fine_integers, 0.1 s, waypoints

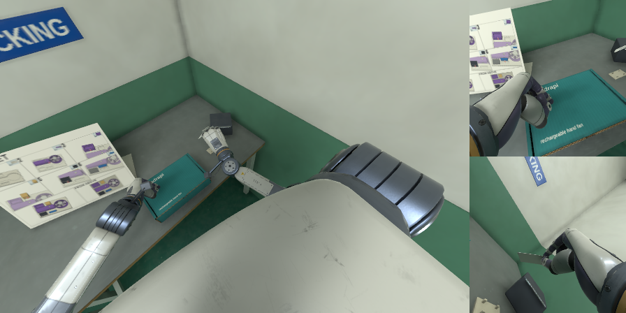R 587 -246 956, 84 -31 -44, 52 22 83, 0, tips 16 41 123, 17 53 124, 7 45 63, -10 43 56, -22 42 51. L 498 52 909, 10 -46 -88, -99 -12 -5, 0, tips 21 -44 80, 17 -47 124, 6 -44 74, -10 -40 66, -23 -39 60. Base. Camera 106 -42 1518, 45 -33 -83, -60 -80 0
58718,-24633,95619,14276,14978,5173,0,1582,4094,12334,1662,5296,12398,652,4480,6297,-1004,4264,5641,-2170,4166,5119,49771,5247,90927,20766,-18740,5770,0,2111,-4430,8009,1732,-4701,12427,598,-4367,7427,-1028,-3990,6606,-2251,-3892,5956,0,0,0

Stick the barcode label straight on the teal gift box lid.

56180,-19415,95073,12924,15842,6562,0,1773,4395,12235,1673,5131,12357,650,4484,6400,-1005,4266,5737,-2103,4081,5141,49821,5283,90863,20705,-18899,5672,0,2106,-4431,7992,1703,-4772,12479,597,-4366,7416,-1022,-3974,6661,-2240,-3883,6036,-9,-54,-2
